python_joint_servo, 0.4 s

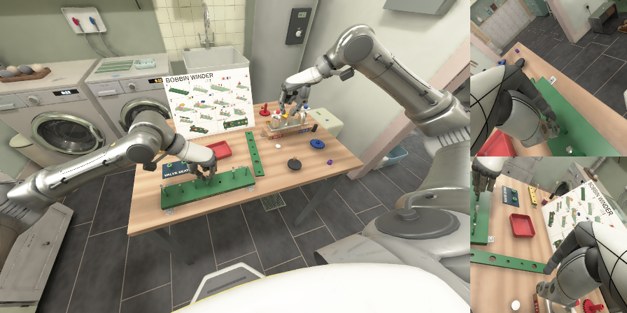R joints 33 78 -7 120 102 -79 -9, 544 -357 205, 0 0 -100, 57 82 0, 5, tips 16 36 134, 17 66 136, 7 47 80, -11 43 71. L joints 58 40 -54 129 86 -68 -12, 450 -26 67, -1 -4 -100, 24 97 -5, 0, tips 17 -39 134, 18 -59 136, 7 -47 73, -11 -45 64. Torso joints 636. Base. Head -18 48. Camera 130 -26 513, 64 -20 -74, -30 -95 0
right.servo_j([0.584, 1.359, -0.115, 2.091, 1.783, -1.385, -0.157])
right.gripper.move(0.005)
right.move_thumb(0.016, 0.036, 0.134)
right.move_index(0.017, 0.066, 0.136)
right.move_middle(0.007, 0.047, 0.080)
right.move_ring(-0.011, 0.043, 0.071)
left.servo_j([1.020, 0.704, -0.940, 2.244, 1.494, -1.191, -0.213])
left.gripper.move(0.000)
left.move_thumb(0.017, -0.039, 0.134)
left.move_index(0.018, -0.059, 0.136)
left.move_middle(0.007, -0.047, 0.073)
left.move_ring(-0.011, -0.045, 0.064)
torso.move(0.636)
base.move(0.000, 0.000, 0.000)
head.move(-0.306, 0.834)

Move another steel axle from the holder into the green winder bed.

right.move_thumb(0.017, 0.036, 0.134)
right.move_index(0.016, 0.066, 0.136)
left.servo_j([0.995, 0.704, -0.945, 2.239, 1.479, -1.172, -0.235])
left.move_thumb(0.017, -0.043, 0.133)
left.move_index(0.018, -0.054, 0.134)
left.move_middle(0.007, -0.048, 0.072)
